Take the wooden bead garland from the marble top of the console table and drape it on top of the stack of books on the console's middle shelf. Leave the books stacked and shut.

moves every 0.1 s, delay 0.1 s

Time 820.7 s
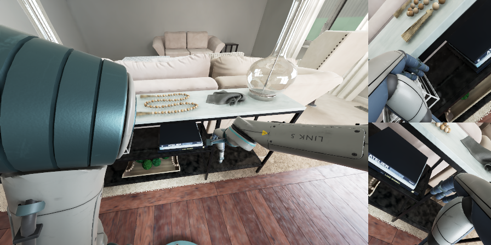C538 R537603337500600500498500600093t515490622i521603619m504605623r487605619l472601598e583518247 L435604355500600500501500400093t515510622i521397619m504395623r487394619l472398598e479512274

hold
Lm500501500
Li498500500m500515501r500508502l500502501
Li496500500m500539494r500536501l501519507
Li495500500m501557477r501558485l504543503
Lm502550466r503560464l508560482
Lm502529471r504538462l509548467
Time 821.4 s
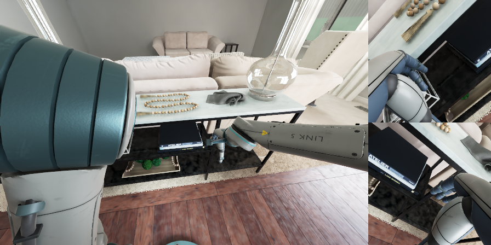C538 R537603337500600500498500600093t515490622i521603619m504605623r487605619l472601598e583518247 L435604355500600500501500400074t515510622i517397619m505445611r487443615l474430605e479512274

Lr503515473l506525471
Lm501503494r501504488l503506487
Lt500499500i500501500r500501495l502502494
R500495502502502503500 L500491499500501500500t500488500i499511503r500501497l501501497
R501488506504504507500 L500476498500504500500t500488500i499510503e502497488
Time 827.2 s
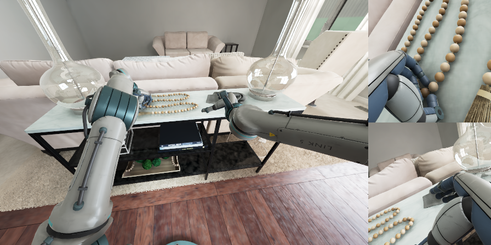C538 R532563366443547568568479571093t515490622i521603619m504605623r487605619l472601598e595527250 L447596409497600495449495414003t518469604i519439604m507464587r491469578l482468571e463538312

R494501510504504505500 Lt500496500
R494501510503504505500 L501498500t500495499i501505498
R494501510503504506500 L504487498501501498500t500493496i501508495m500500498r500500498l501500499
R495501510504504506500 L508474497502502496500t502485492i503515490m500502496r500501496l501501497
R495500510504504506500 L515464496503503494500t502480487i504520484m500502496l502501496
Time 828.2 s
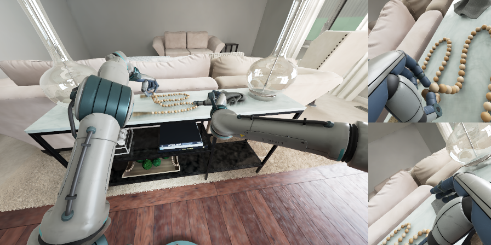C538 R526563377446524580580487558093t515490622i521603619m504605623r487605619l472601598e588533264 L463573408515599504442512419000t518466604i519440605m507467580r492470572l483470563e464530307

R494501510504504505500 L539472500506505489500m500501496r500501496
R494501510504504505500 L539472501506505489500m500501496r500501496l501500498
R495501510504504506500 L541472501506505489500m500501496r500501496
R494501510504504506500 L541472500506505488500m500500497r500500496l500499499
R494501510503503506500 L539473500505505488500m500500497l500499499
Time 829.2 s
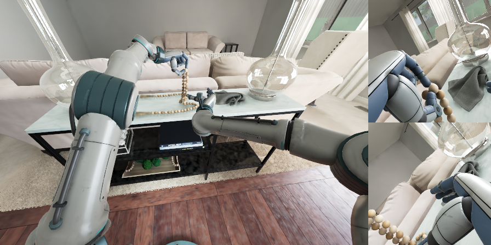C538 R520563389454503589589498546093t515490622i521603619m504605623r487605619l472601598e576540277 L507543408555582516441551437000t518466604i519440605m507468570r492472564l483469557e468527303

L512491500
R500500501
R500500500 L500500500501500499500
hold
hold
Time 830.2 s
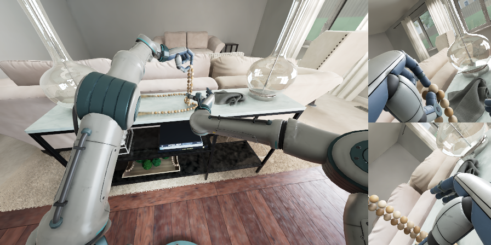C538 R519563390455500589589500545093t515490622i521603619m504605623r487605619l472601598e574542278 L512540408559579517443556440000t518466604i519440605m507468570r492472564l483469557e469528303

hold
hold
hold
hold
R495500511
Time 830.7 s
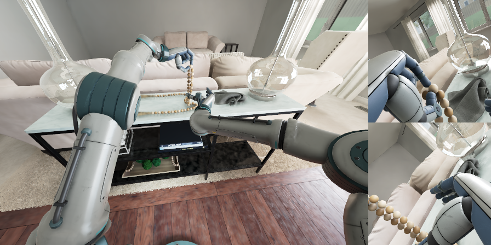C538 R519563390455500589589500545093t515490622i521603619m504605623r487605619l472601598e574542278 L512540408559579517443556440000t518466604i519440605m507468570r492472564l483469557e469528303

R489500522
R484500530
R482500534
R481500536
R482500535
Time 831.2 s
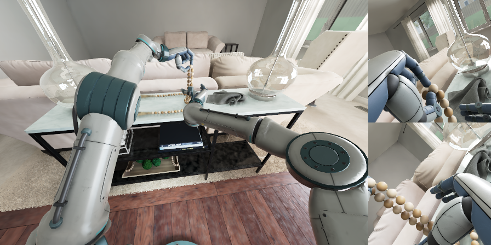C538 R512563404455501589589500545093t515490622i521603619m504605623r487605619l472602598e564548284 L512540408559579517443556440000t518466604i519440605m507468570r492472564l483469557e469528303

R485499530
R488499522
R493500512
hold
R501499500501501500500
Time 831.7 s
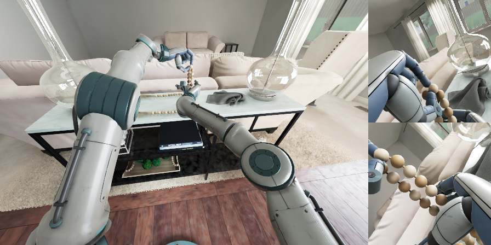C538 R506563416455501589589501545093t515490622i521603619m504605623r487605619l472601598e548561289 L512540408559579517443556440000t518466604i519440605m507468570r492472564l483469557e469528303

hold
hold
Rt501507500i500494502m500493500r500502499l500495503
Rt503514501i500485504m500484502r499497501l499491504
Rt503521503i501485503m499484501r498484504l496487506
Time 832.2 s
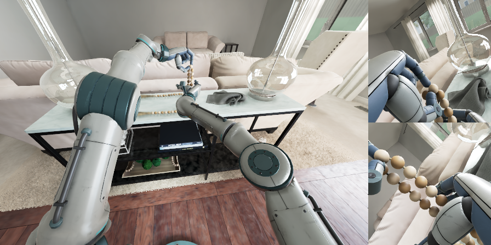C538 R506563416456500590590500544091t516494622i521600620m504601623r487606619l472599600e547561289 L512540408559579517443556440000t518466604i519440605m507468570r492472564l483469557e469528303

Rt503532502i502487502m498489501r496484504l496490504
Rt503532500i502487501m499489501r497484503l496491503
Rt502525498i501492501m500490501r500484501l497489503
Rt502515498i500493501m500490501r501484500l497491502
Rt501508498i499492500m501489500r502484499l499491502
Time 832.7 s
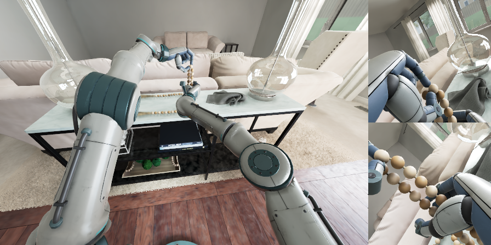C538 R506563416456500590590500544031t520534624i523580624m503580625r484582624l465581607e547561289 L512540408559579517443556440000t518466604i519440605m507468570r492472564l483469557e469528303

Rt501506498i499489500m501489500r502485498l502490501
Rt501505498i499488499m501489499r502485497l503491501
Ri499489499m500488498r502485496l504491500
Ri499488498m500488497r502488496l504492500
R500499500500500499500i499488498m501488497r501492497l504492500 L498499500499500500500
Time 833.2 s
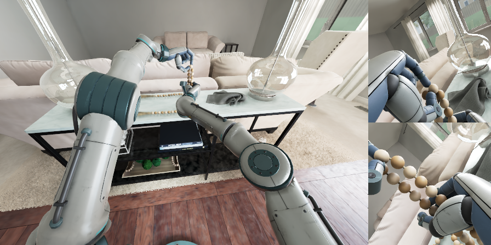C538 R506563416456500590590500544005t521543621i522563623m504563624r487557620l468567608e547561289 L512540408559579517443556440000t518466604i519440605m507468570r492472564l483469557e469528303

R502496500499499494500i499490497m501491497l503494500 L488498498497498496500
R503491499499499489500l504491499 L475497497496496492500e487489492
R504486498499499486500 L464496495494494490500e482486490
R505484498499498484500l502495499 L459496494493493489500e481487489
R506483498499498482500 L458496494492493488500
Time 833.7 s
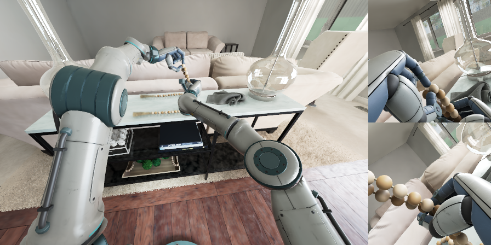C538 R508559416455509589588486545000t522542621i521554621m504552621r488552618l474555607e549558288 L500538406567573516454557432000t518466604i519440605m507468570r492472564l483469557e464524300

R507482498499498482500 L459497493492493487500
R506480497499498482500 L460501492493493487500
R507478495499499482500 L462505490493493488500
R508475494499499482500 L464510488492493488500
R510472493499498483500 L466514486492493488500
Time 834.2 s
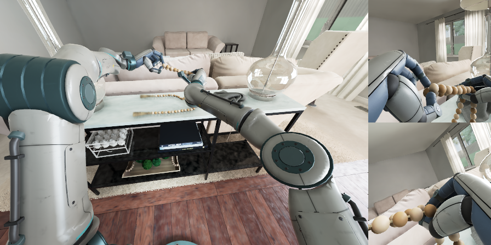C538 R511549414459526587576458549000t522541621i521554620m504552621r488552618l474554607e553549285 L479538402580557517478555419000t518466604i518440605m507468570r492472564l483469557e454518294

R511470492498498483500 L467518486492493488500t502480488
R511469492498498482500 L469519485492493488500
R512468492499498482500 L471521485493493488500
R513468491499499483500e510484489 L474522485493492488500
R513469491499499483500i500499500 L482524486492493488500e505499498
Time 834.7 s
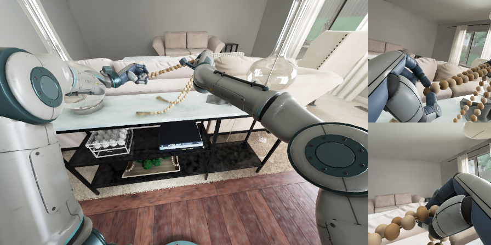C538 R517533409467541585556436552000t522539622i521553620m504552621r488552618l474554607e558538280 L463548394589540521501545411000t518466604i518440605m507468570r492472564l483469557e446515288

R513468491499498483500 L488527487492493488500e517501504
R514468491499498483500 L496529489492493488500e513501503
R514469491499498483500 L501530489492493488500e505500501
R513470490499498483500 L505529489493493489500
R512472491499499484500 L510527490493493489500
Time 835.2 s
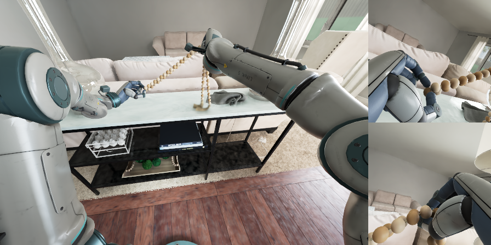C538 R523518404480551584531422555000t522538622i521553620m505552621r488552618l474554607e560531274 L460561388593522529523528407000t518466604i518440605m507468570r492472564l483469557e450514288

R511478493499499486500 L520520493493494490500
R508484495499499488500 L529512496494494491500
R507488497499499491500 L539503499495495492500
R503494498499499493500 L546496501496496493500
R500499499499499494500 L552492502496497494500
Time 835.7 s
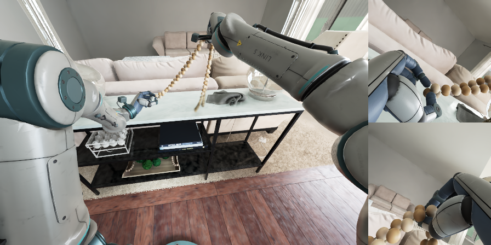C538 R527509401491556583511418556000t522539622i521553620m504552621r488552618l474554607e561527271 L475567386592509538537513408000t518466604i518440605m507468570r492472564l483469557e458513286

R500500500500500494500 L553491502496497494500
R500500500500500494500 L553490502497497494500
R499500500500499494500 L552490502497496494500e522499487
R500500500499499495500 L543492502497497495500e516500489
R500500500499500496500 L530494501498498497500
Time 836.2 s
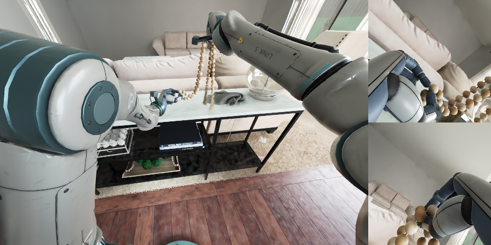C538 R527510401497557582501418557000t522539622i521553620m504552621r488552618l474554607e560527271 L502562387590501543543502410000t518466604i518440605m507468570r492472564l483469557e472512278

R499500500500500498500 L515497501
L505498500
hold
hold
hold
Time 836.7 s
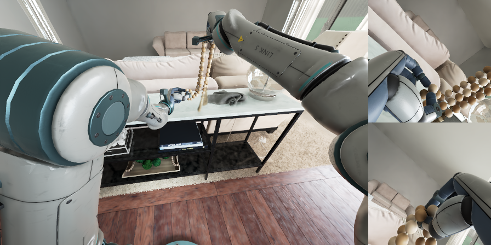C538 R527509401499557582499418557000t522539622i521553620m504552621r488552618l474554607e560527271 L508561387590500544544501410000t518466604i518440605m507468570r492472564l483469557e476512276

hold
L500500500500500499500t502482489i504519487r499499498
Lt502487498i502511499m500499509r499500502
Lt502506513i499489514m498486534r499500521l500500512
Lt502526517i501466515m497458549r496477549l497489536
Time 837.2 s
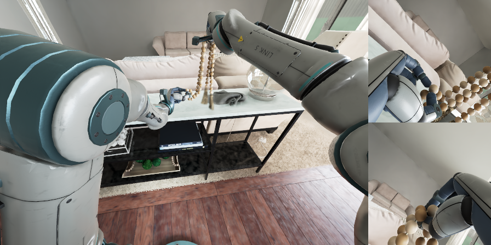C538 R527509401498557582499418557000t522539622i521553620m504552621r488552618l474554607e560527271 L508561387590500544544500410000t517466607i519440608m507467576r492472566l483469557e476512276

Lt496541513i502461509m497437541r495434552l491458546
Lt497536505m499449520r496431533l488437530
Lm500472504r499447507l491444508
Lt501508499i501494498m500484499r501481498l497469495
Lt500503500r501490497l500486494
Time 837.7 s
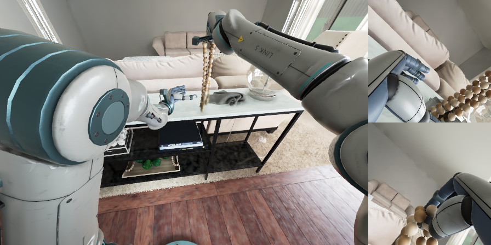C538 R527509401498557582499418557000t522539622i521553620m504552621r488552618l474554607e560527271 L508561387590500544544500410091t516508622i521400620m504403624r487400622l471407603e476512276

Lt499501500
hold
hold
hold
hold
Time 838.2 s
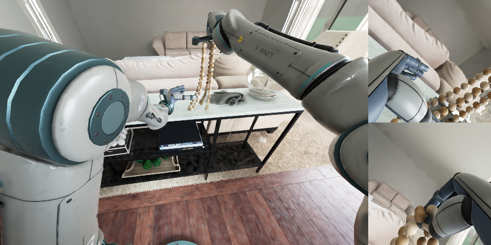C538 R527509401498557582499418557000t522539622i521553620m504552621r488552618l474554607e560527271 L508561387590500544544500410093t515510622i521397619m504395623r488394619l471399599e476512276

hold
hold
hold
hold
L511499506e494500506
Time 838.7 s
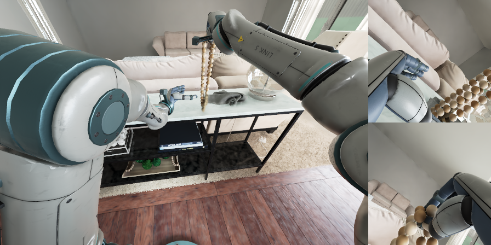C538 R527509401498557582499418557000t522539622i521553620m504552621r488552618l474554607e560527271 L508561387590500544544500410093t515510622i521397619m504395623r488394619l471399599e476512276

L523499512e497503510
L532499516e506507512
L537498518e505508514
L539497519e508510515
L537497519e509511515
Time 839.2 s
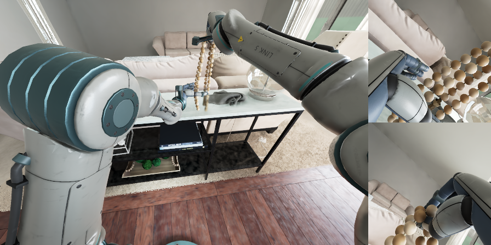C538 R527509401499557582499418557000t522539622i521553620m505552621r488552618l474554607e560527271 L523560395590499544544500410093t515510622i521397619m504395623r488394619l471399598e476515282

L533498516e505510515
L524499512e505509511
L513499506e505505505
hold
L500499500
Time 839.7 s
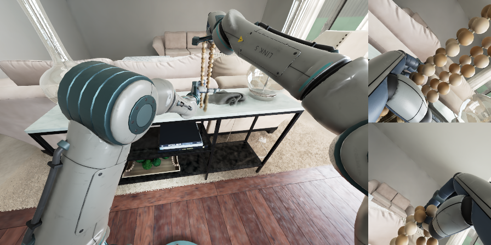C538 R527510401498557582499418557000t522539622i521553620m504552621r488552618l474554607e560528271 L536559401590500544544500410093t515510622i521397619m504395623r488394619l471399598e480520288

hold
hold
hold
hold
Lt500499500i500503501m500503500r499500499l500502501
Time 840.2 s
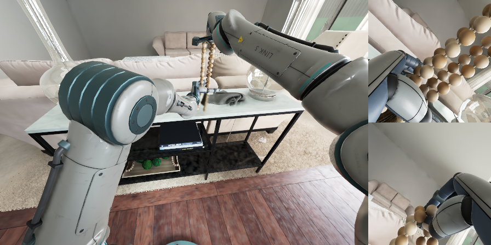C538 R527510401498557582499418557000t522539622i521553620m504552621r488552618l474554607e560527271 L536559401590500544544500410093t515510622i521397619m504395623r488394619l471399598e480520289

Lt502485500i500515504m500513501r499501500l499508504
Lt502484503m500516502r498516504l496511505
Lt503469503i502510502m499511502r496516504l495508504
Lt503468501i502515502m499511501r497516503l496509503
Lt503473499i501515501m499512500r499516501l497509503
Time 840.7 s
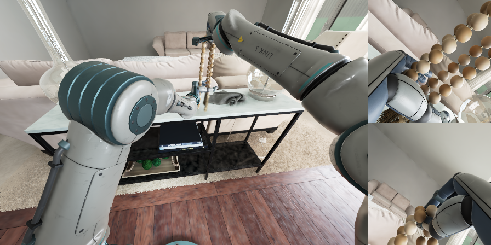C538 R527510401498557582499418557000t522539622i521553620m504552621r488552618l474554607e560527271 L536559401590499544544500410059t518485625i522412623m503411625r484408623l467409604e480520289

Lt502484498i499515500m500512500r501516500l497511503
Lt501492498i499514499m500511500r502516499l498509502
Lt501494498i499511499m501511499r502515498l501510502
Lt501494498i499508499m501511499r502515497l503510501
Lt501495498i499508499m501511499r502515496l504509501
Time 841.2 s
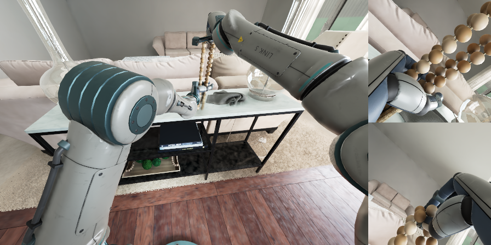C538 R527510401498557582499418557000t522539622i521553620m504552621r488552618l474554607e560527271 L536559401590499544544500410015t521461623i522435623m503429625r486433622l464425608e480520289

Li499509498m500511498r502513496l505509500
Li500510498m500511497l504508500
Li500508498m501511497l504509499
R500501499 L497500499501500502500l503508499
R502504498499499500500 L490500496503501506500l504508499
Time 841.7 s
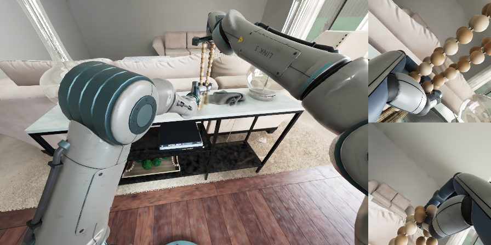C538 R527510401498557582499418557000t522539622i521553620m504552621r488552618l474554607e560527271 L536559401590500544544500410000t521459622i521445621m504446621r488448618l471439608e480520289

R504508497499498500500 L483500493505501510500l503506499
R505510496499498500500 L478501490507501514500
R505512495499498500500 L476501489509502515500
R506512494499498500500 L475500489509502515500
R506512495499498500500 L475500490508502516500
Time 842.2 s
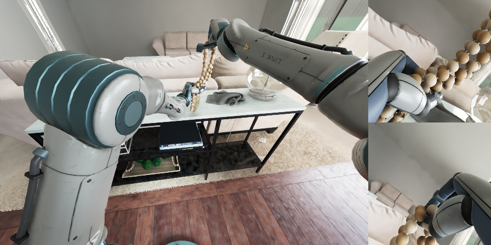C538 R529515399496558581497419558000t522540622i521553620m504552621r488552618l474554607e565526269 L525560397589514543540521411000t521461622i521446621m505449621r488448617l474447607e478517285

R506513495499498500500 L475500490508502516500
R505513495498497500500 L475501489508502515500e500496490
R504514494 L476501488509502515500
R504516492499498500500 L478501487509502515500
R504519490499498500500 L479502486508502516500
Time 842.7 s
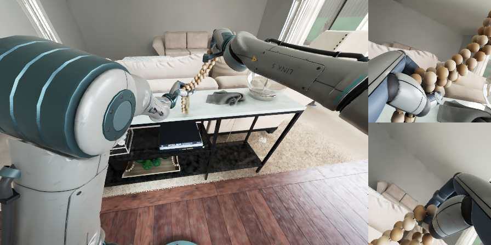C538 R532522396493560580494420560000t522540622i521553620m504552621r488552618l474554607e572525265 L512561391583533544527546415000t521461622i521446621m505449621r488448617l474447607e476514279

R502522488498498500500 L480502485508502516500
R501525486498498500500 L482502484508502515500e492493489
R500525486499497500500 L483503483509502515500e487492489
R500525486499497500500 L482503483509502516500
R500526486499498500500 L483504483508502516500
